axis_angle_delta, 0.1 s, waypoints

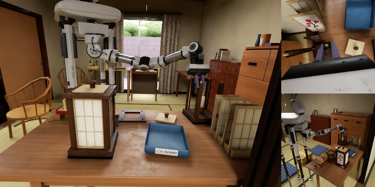R 829 397 213, 45 -20 -87, -41 -91 0, 20. Base. Camera 1342 -272 386, -83 49 -27, 50 87 3

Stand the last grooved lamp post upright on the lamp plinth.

position: 0.0 0.0 -0.1; rotation: -0.21 0.98 -0.02 0.1; gripper: 3.8
base: 0.0 -0.1 0.0
